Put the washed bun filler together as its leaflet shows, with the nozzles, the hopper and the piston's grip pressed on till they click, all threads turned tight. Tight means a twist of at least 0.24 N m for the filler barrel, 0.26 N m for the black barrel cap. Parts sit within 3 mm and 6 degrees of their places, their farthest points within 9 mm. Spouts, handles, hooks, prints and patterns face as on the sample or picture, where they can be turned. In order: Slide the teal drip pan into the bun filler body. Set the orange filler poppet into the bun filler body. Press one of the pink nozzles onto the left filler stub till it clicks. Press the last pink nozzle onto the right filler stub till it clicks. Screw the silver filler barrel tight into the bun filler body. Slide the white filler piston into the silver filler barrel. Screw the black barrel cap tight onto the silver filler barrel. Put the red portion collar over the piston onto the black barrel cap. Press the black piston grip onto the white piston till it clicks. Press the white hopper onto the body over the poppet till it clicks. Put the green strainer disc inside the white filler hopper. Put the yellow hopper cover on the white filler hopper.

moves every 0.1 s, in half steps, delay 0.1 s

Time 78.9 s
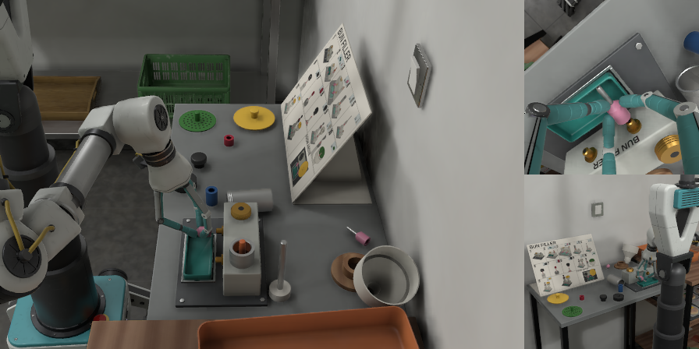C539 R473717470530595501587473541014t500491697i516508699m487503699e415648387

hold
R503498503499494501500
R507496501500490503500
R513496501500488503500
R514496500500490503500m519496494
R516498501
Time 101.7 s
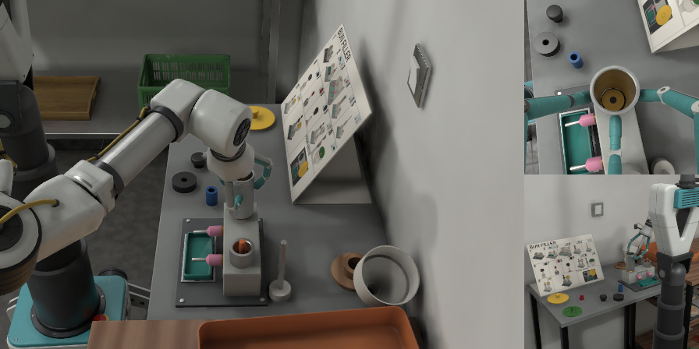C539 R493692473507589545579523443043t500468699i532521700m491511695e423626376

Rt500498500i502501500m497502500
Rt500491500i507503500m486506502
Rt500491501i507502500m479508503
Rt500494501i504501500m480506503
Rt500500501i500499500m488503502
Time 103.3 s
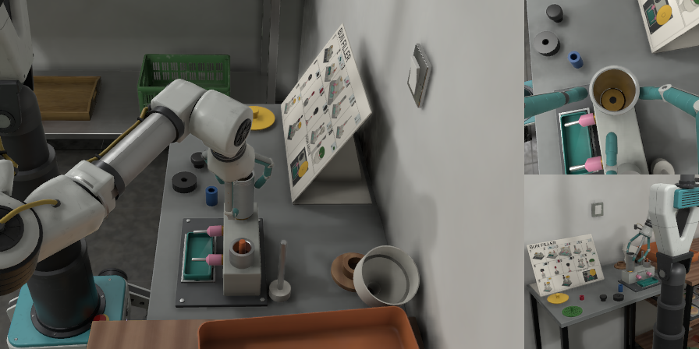C539 R493692473507589545579523443068t500460700i535521700m465520699e423626376

R500450511496488493500
R500446514488462483500
R500456514480432472500
R500470514474408464500e546490519
R502476516471396461500
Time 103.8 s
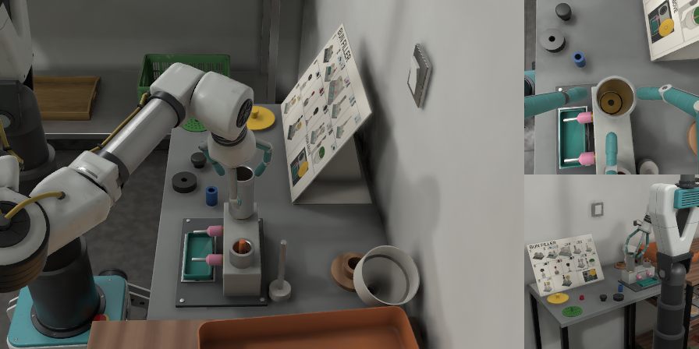C539 R493685475507590542588514455068t500460700i535521700m465520699e426625377

R500478517471390461500
R500480520471386464500
R502486518471384469500
R503494520471384472500
R502502518471382475500
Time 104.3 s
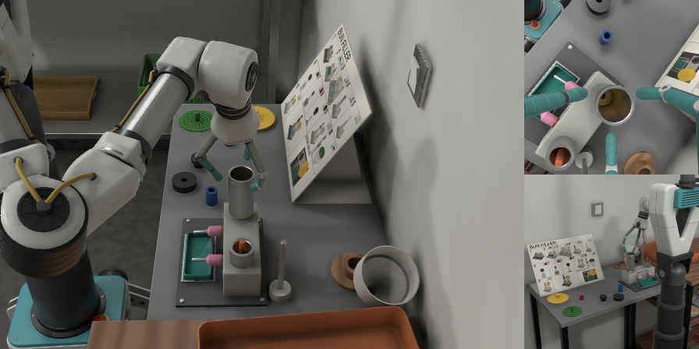C539 R494682476505596529596488526068t500460700i535521700m465520699e437625383

R500508517473382479500
R500512514473380482500
R500516511474380486500
R500516508476384490500
R499516507477390495500
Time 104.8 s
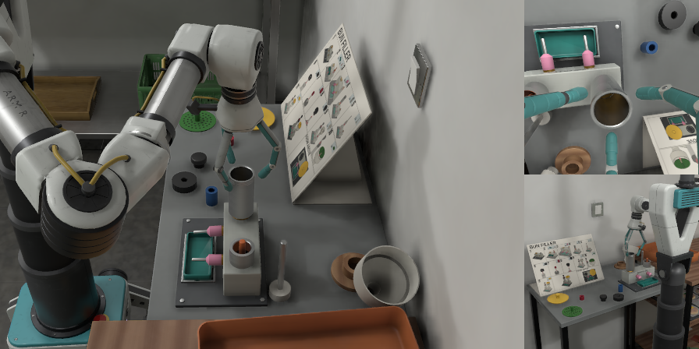C539 R494684478502599513546488588068t500460700i535521700m465520699e447625391

R499516507480404497500
R499516507483422497500t500503500i498498500m502499500
R499512504490448499500t500509500i493495500m507496500
Rt500512500i490494500m510494500
R497502503497488500500t500512500i489494500m510494500
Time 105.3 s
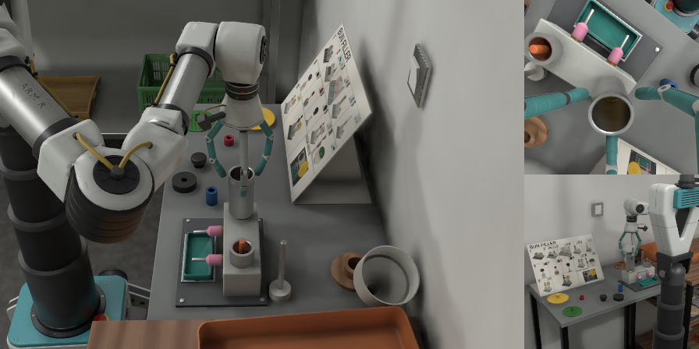C539 R494688478500600501487499599062t500463700i533519700m467519699e453625397

Rt500501500i495497500m505497500
R497498503t500505498i494497498m506497498
Rt500513496i486491495m515492495
Rt500521494i477487492m524487492
hold
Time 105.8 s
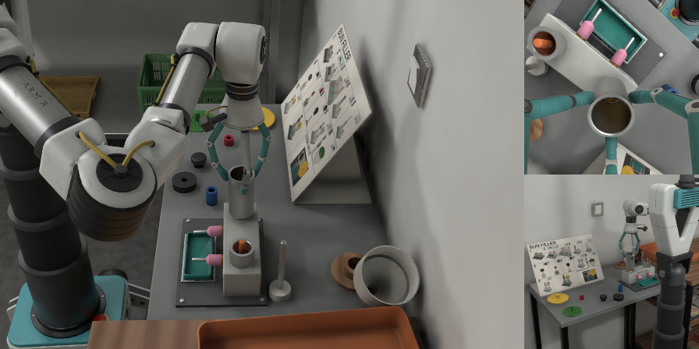C539 R494688478500600500481500598047t500470699i526515699m474515699e453625397

Rt500519495
Ri479486493
Rt500518495
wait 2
R497498503500546500500
R497498503501590499500i479488493m521487493
R497498503501628499500e490518502
R497498503500644500500
